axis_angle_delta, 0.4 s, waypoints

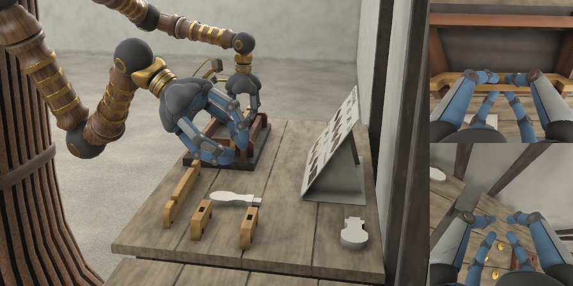R 680 -398 1122, 80 -21 -57, -25 -97 1, 40, tips 0 -30 179, 30 0 179, 0 30 178, -30 0 178. L 532 551 893, 0 1 -100, -72 69 1, 28, tips 0 25 177, 23 3 176, -3 -23 177, -24 -3 177. Base. Camera 883 -1448 1500, -21 92 -33, 97 22 0

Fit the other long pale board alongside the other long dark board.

right position: 0.0 0.0 0.0; gripper: 4.0; thumb: 0.0 0.1 -0.1; index: 0.0 0.1 0.0; middle: 0.0 0.0 0.0; ring: 0.0 0.0 0.0
left position: -0.1 -2.6 4.3; rotation: 0.39 -0.92 0.00 6.1; gripper: 3.1; thumb: 0.0 0.2 0.0; index: 0.2 -0.2 0.1; middle: 0.1 -0.3 0.1; ring: -0.3 0.1 0.0
base: 0.0 0.0 0.0
